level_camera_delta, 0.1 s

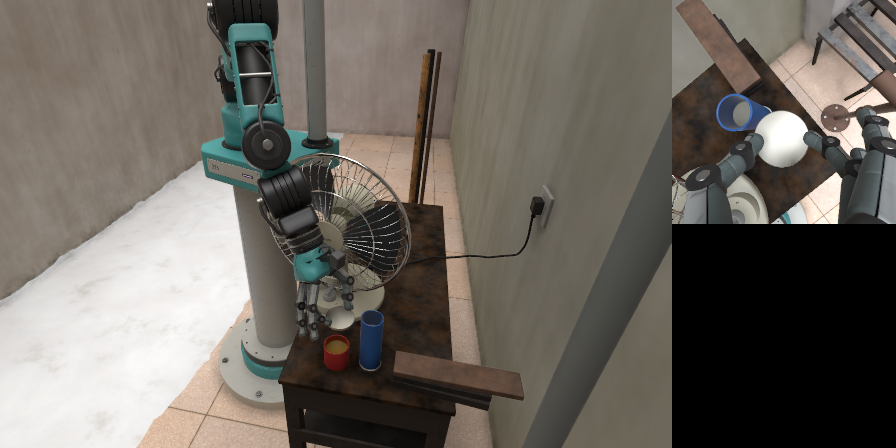R -2 468 495, 38 87 -32, -74 7 -67, 34, tips 0 -25 122, 19 66 121, 0 23 123, -19 66 121. Camera 618, 0 51 86, 100 1 0

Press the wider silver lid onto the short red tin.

R480526517495484498485t500528488i500500500m500460478r500500500
